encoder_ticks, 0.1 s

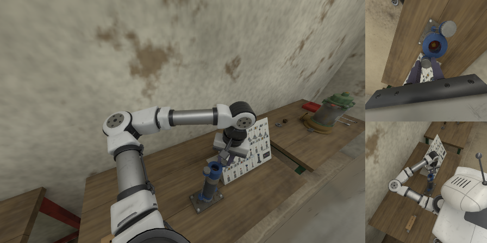R joints -6 99 74 126 73 97 105, 432 -316 310, 0 0 -100, 74 67 0, 26. Torso joints 671. Base. Camera 247 -38 735, 71 -35 -61, -44 -90 0
1984,3177,2891,3481,2879,3157,3244,26,671,0,0,2048

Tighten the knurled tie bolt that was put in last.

1987,3175,2887,3480,2879,3164,3577,0,670,0,0,2048
